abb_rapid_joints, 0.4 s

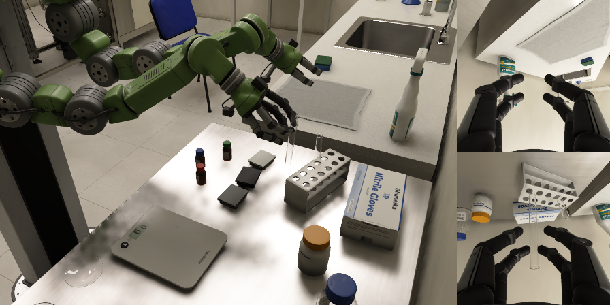R joints -29 60 9 54 11 -87 -42, 794 126 214, 76 14 -63, -11 99 10, 33, tips 18 -25 147, 18 25 147, -18 13 145, -18 -13 145. L joints 6 36 57 24 -11 -96 -23, 743 426 224, 43 68 -59, -80 60 11, 33, tips 18 25 146, 18 -24 146, -18 -25 146, -18 25 146. Torso joints 671. Camera 1051 -605 695, -40 71 -58, 88 48 -2
T_ROB_R: MoveAbsJ [-28.8,59.5,8.6,54.2,10.7,-86.9,-41.5], vmax, fine, tool0;
T_ROB_R: g_MoveTo 33.2;
T_ROB_R: Set_thumb [18.4,-24.7,146.6];
T_ROB_R: Set_index [18.4,24.5,146.7];
T_ROB_R: Set_middle [-18.4,13.2,145.3];
T_ROB_R: Set_ring [-18.4,-13.4,145.1];
T_ROB_L: MoveAbsJ [5.8,36.4,56.9,24.3,-11.0,-96.0,-23.3], vmax, fine, tool0;
T_ROB_L: g_MoveTo 32.9;
T_ROB_L: Set_thumb [18.4,24.6,146.4];
T_ROB_L: Set_index [18.4,-24.3,146.3];
T_ROB_L: Set_middle [-18.4,-24.6,146.1];
T_ROB_L: Set_ring [-18.4,24.6,146.4];
Set_torso [671.4];

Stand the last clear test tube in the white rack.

T_ROB_R: MoveAbsJ [-28.3,59.5,5.4,52.8,6.5,-76.2,-51.4], vmax, fine, tool0;
T_ROB_R: Set_thumb [18.4,-24.7,146.5];
T_ROB_R: Set_index [18.4,24.6,146.7];
T_ROB_R: Set_middle [-19.4,-1.8,139.2];
T_ROB_R: Set_ring [-18.9,1.4,138.4];
T_ROB_L: MoveAbsJ [5.8,36.3,56.9,24.3,-10.9,-96.1,-23.3], vmax, fine, tool0;
T_ROB_L: Set_thumb [18.4,24.7,146.4];
T_ROB_L: Set_ring [-18.4,24.8,146.5];
